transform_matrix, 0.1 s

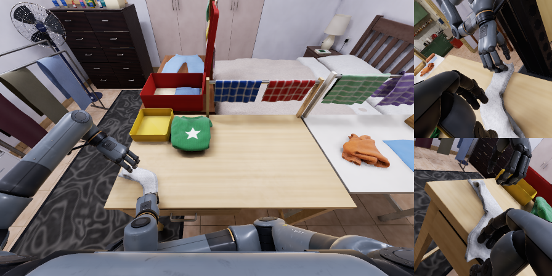R 261 221 799, 2 6 -100, 94 35 4, 37, tips 16 21 123, 26 74 124, 6 76 125, -15 73 121. L 421 344 863, -4 -9 -99, 38 92 -10, 45, tips 17 -16 123, 26 -78 125, 6 -78 124, -15 -78 121. Base. Head 0 50. Camera 127 0 1400, 64 0 -77, 0 -100 0
right matrix: -0.347 0.938 0.023 0.261 0.937 0.345 0.058 0.221 0.046 0.042 -0.998 0.799; gripper: 0.037; thumb: 0.016 0.021 0.123; index: 0.026 0.074 0.124; middle: 0.006 0.076 0.125; ring: -0.015 0.073 0.121
left matrix: -0.925 0.379 -0.037 0.421 0.380 0.920 -0.093 0.344 -0.002 -0.100 -0.995 0.863; gripper: 0.045; thumb: 0.017 -0.016 0.123; index: 0.026 -0.078 0.125; middle: 0.006 -0.078 0.124; ring: -0.015 -0.078 0.121
base: 0.000 0.000 0.000
head: -0.001 0.872

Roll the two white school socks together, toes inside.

right matrix: -0.358 0.931 0.075 0.260 0.933 0.352 0.076 0.220 0.044 0.097 -0.994 0.797; gripper: 0.042; thumb: 0.016 0.019 0.123; index: 0.026 0.075 0.124; middle: 0.006 0.079 0.125; ring: -0.015 0.075 0.121
